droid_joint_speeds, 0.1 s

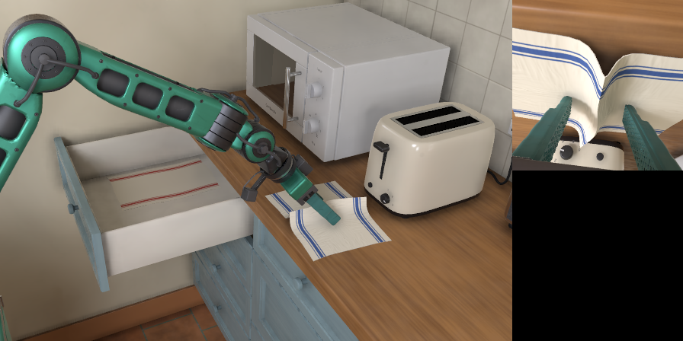R joints -14 30 -20 98 -8 11 8, 1045 -63 918, 65 -4 -76, 6 100 0, 66. Camera 446 -892 1641, 39 76 -53, 90 -45 2

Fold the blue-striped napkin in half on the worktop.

[-0.04, -0.03, 0.00, -0.05, 0.08, 0.10, 0.07, 0.56]
